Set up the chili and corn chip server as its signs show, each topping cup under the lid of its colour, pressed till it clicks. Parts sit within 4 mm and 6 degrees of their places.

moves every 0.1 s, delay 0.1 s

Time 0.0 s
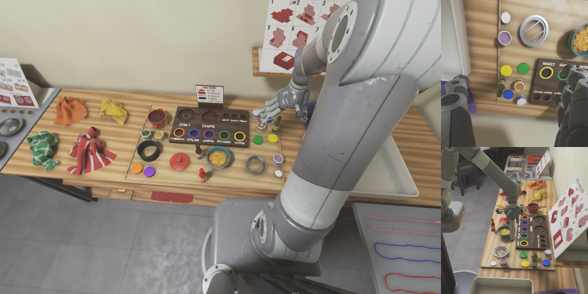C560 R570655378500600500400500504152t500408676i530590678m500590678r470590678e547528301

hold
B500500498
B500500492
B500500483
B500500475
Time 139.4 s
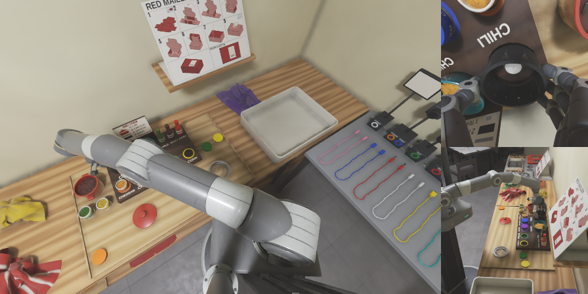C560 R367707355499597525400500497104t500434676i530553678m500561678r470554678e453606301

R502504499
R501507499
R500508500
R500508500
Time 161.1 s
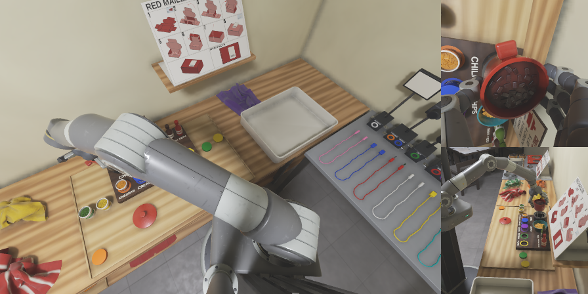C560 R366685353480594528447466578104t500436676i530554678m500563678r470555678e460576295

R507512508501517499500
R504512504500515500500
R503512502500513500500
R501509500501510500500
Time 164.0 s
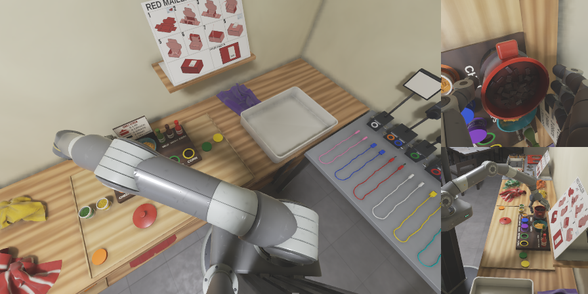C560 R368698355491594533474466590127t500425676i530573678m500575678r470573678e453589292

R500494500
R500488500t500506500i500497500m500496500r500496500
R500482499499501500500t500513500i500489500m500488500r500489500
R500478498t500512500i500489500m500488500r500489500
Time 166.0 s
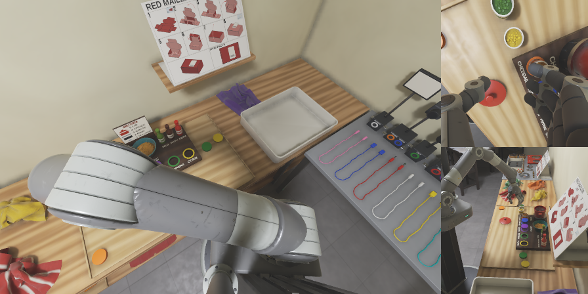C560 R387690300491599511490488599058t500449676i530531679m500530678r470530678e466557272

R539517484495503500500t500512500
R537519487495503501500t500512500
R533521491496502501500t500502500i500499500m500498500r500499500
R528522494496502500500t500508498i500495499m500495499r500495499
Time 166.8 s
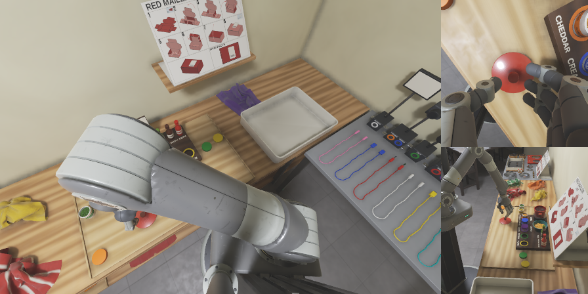C560 R412708291490599501496499600038t500467675i530527678m500528677r470528677e469555278

R501507500t500504500i500499500m500499500r500499500
Rt500497502i500504501m500504501r500504501
Rt500498501
hold
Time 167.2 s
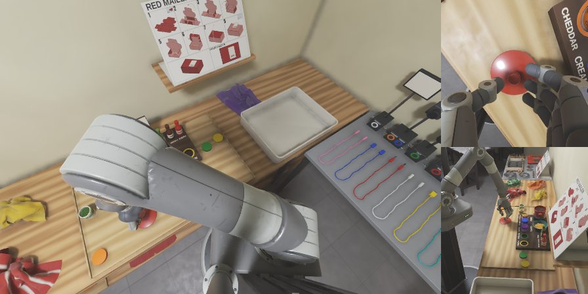C560 R412710291490600500497500600035t500470675i530527678m500528678r470528678e468556279

R500500500
R500505501
R500510502
R500513501
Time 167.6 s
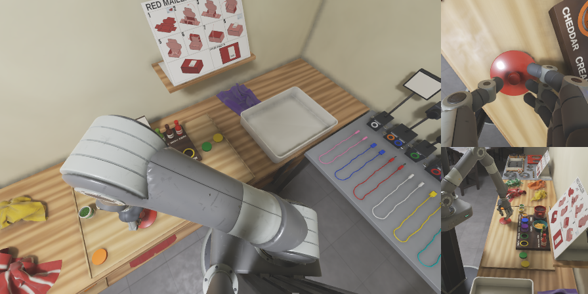C560 R412713291490599500497500600038t500469676i530529678m500529678r470529678e467558280

R500514500t500504500i500496500m500496500r500496500
R500511500500500501500t500505500i500495500m500495500r500495500
R500508500i500495500m500495500
Rt500505500i500495500m500495500r500495500
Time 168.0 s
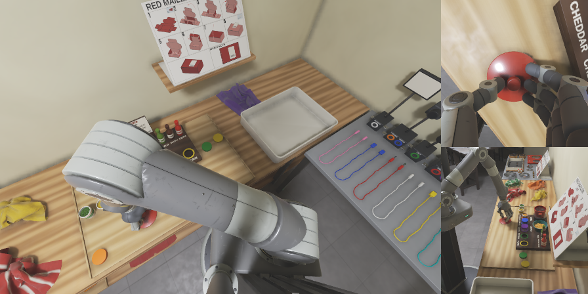C560 R412718291490599500497500600030t500472676i530525678m500525678r470525678e464561280

Rt500505500i500495500m500495500r500495500
R500500501t500505500i500495500m500495500r500495500
Rt500505500i500495500m500495500r500495500
Rt500499500i500495500m500499500r500495500
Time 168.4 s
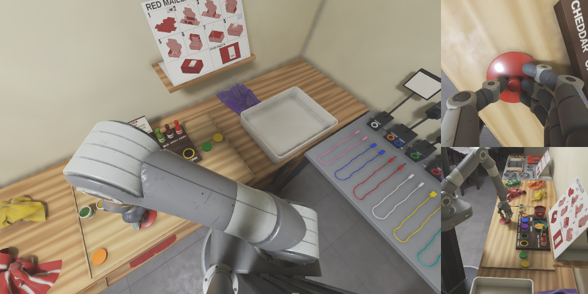C560 R412718291489599500497500600022t500476676i530520678m500521678r470520678e464562281

Ri500495500r500495500
Ri500495500r500495500
Ri500495500r500495500
Ri500495500r500495500
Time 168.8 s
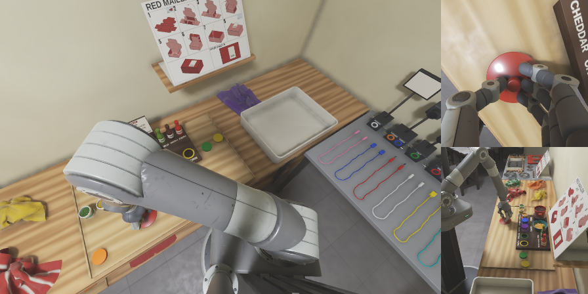C560 R412718291489599500497500600023t500475676i530514678m500521678r470514678e464562281

Ri500495500r500495500
Ri500494500r500495500
Rt500501500i500499500r500499500
Rt500505499i500499499m500497499r500499499
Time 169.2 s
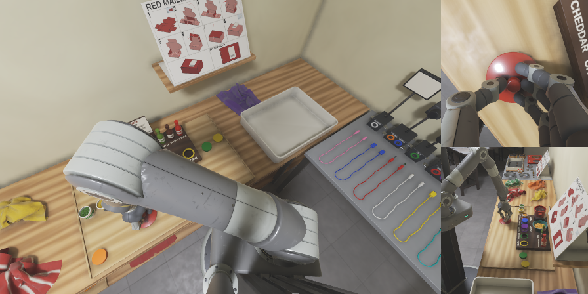C560 R412718291489599500497500600022t500476676i530509678m500521678r470509678e464562281

Rt500508497i500498498m500495498r500498498
Rt500510497i500497498m500494498r500497498
hold
Ri500498499m500493498
Rr500499500
Rm500492498r500499500
hold
R500498500i500499500
R500493500
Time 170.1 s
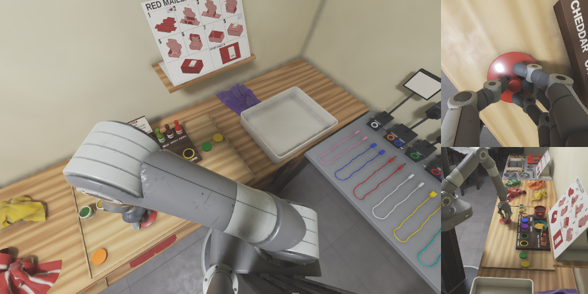C560 R412718291489599500497500600020t500478675i530505676m500522678r470506676e464561281

R500486501
R497477504m500490497r500499500
R494469509
R488465517
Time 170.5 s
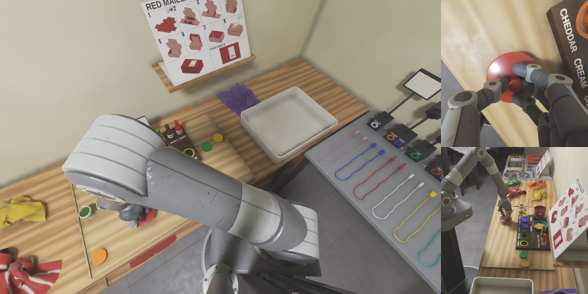C560 R411708293489599500497500600020t500479675i530505676m500522679r470505676e469556280

R483464525
R479466531e510494515
R477468535
R476472537
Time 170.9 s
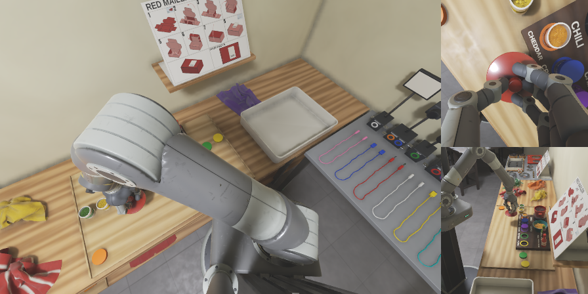C560 R402693307489599500497500600020t500479675i530505676m500522679r470505676e473552286

R474474537
R473477538
R473478540
R473480540
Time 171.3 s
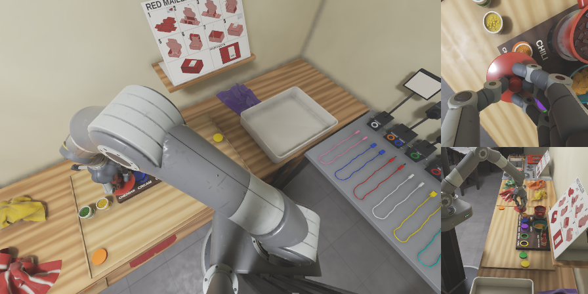C560 R390683324490599500497500600020t500479675i530505676m500522679r470505676e472557293

R472481540
R472483541
R472485541
R474490538
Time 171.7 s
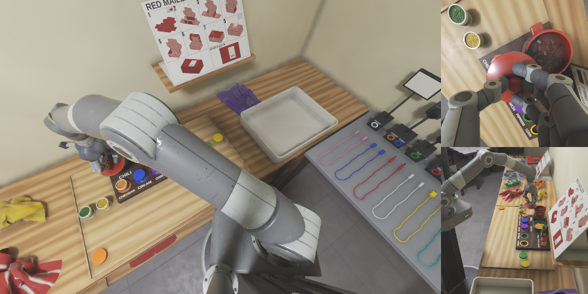C560 R377675342490600500497500600020t500479675i530505676m500522679r470505676e466569301

R476495534
R481502528
R485509521
R491512512
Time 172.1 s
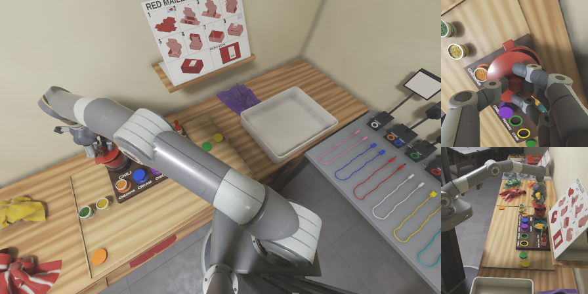C560 R369676355490600499497500600020t500479675i530505676m500522679r470505676e460588307

R496512505
R499506502
hold
R500499500i500499500m500489496
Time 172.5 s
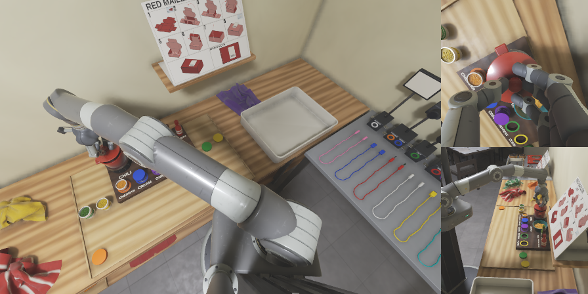C560 R368680356490599500497500600020t500479675i530505676m500522679r470505676e460592308

hold
hold
R501502498503500500500
R502505497506500501500
R501506497505500501500
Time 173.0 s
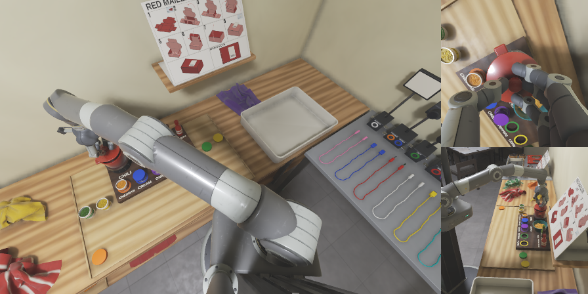C560 R368681356489599503497497600020t500479675i530504676m500522679r470505676e460589306

R501506499
R501506501
R500504500
R500501499
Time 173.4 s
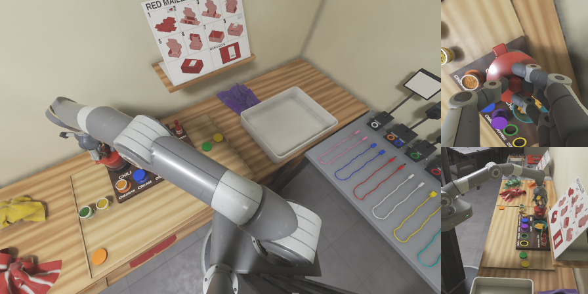C560 R368684356489599506497494600020t500479675i530504676m500522678r470505676e459589306

R501500500
hold
hold
Rt500505499m500491497
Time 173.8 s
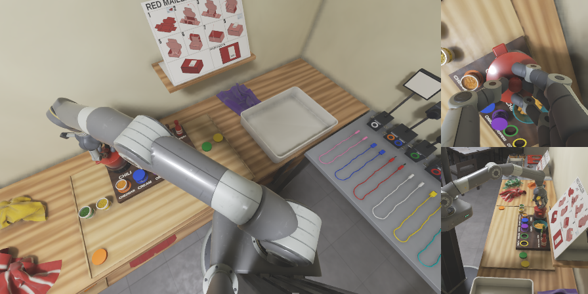C560 R368684356489599506497494600022t500478676i530504676m500523679r470505676e459589306

Rt500502500m500496499
R500499500t500499500i500501500m500501500r500501500
Rt500498500i500502500m500502500r500502500
Rt500497500i500504500m500503500r500504500
Rt500496499i500505500m500504499r500505500
Rt500488500i500520501m500510499r500520501
Rt500491500i500521502m500506500r500520502
Rt500495501i500518502m500502500r500517502
